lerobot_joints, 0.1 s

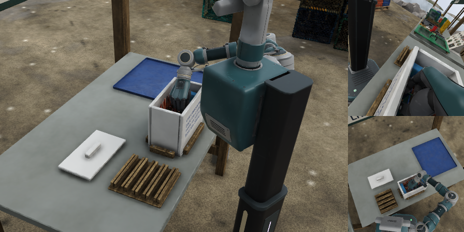R joints 73 46 -94 93 118 -74 -78, 424 -108 151, -16 -7 -98, -49 87 2, 9, tips 15 30 124, 15 63 125, 6 44 69, -9 40 61, -22 40 55. Torso joints 732. Base. Camera -558 764 1063, 63 -52 -58, -61 -79 4
{"j1.pos": 73.0, "j2.pos": 45.9, "j3.pos": -93.7, "j4.pos": 92.8, "j5.pos": 117.7, "j6.pos": -73.8, "j7.pos": -78.2, "grip.pos": 9, "thumb_x.pos": 14.9, "thumb_y.pos": 29.7, "thumb_z.pos": 124.2, "index_x.pos": 15.1, "index_y.pos": 63.5, "index_z.pos": 125.4, "middle_x.pos": 6.2, "middle_y.pos": 43.9, "middle_z.pos": 68.7, "ring_x.pos": -9.5, "ring_y.pos": 40.5, "ring_z.pos": 61.2, "little_x.pos": -21.6, "little_y.pos": 39.5, "little_z.pos": 55.1, "t1.pos": 732.1, "forward.pos": 0.0, "left.pos": 0.0, "turn_left.pos": 0.0}

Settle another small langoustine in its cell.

{"j1.pos": 74.3, "j2.pos": 45.0, "j3.pos": -94.9, "j4.pos": 95.0, "j5.pos": 114.1, "j6.pos": -72.8, "j7.pos": -74.0, "grip.pos": 0, "thumb_x.pos": 15.1, "thumb_y.pos": 34.3, "thumb_z.pos": 123.2, "index_x.pos": 15.3, "index_y.pos": 59.8, "index_z.pos": 124.5, "middle_x.pos": 6.1, "middle_y.pos": 43.8, "middle_z.pos": 68.8, "ring_x.pos": -9.6, "ring_y.pos": 40.6, "ring_z.pos": 61.8, "little_x.pos": -21.4, "little_y.pos": 39.5, "little_z.pos": 55.0, "t1.pos": 732.1, "forward.pos": 0.1, "left.pos": 0.0, "turn_left.pos": 0.0}
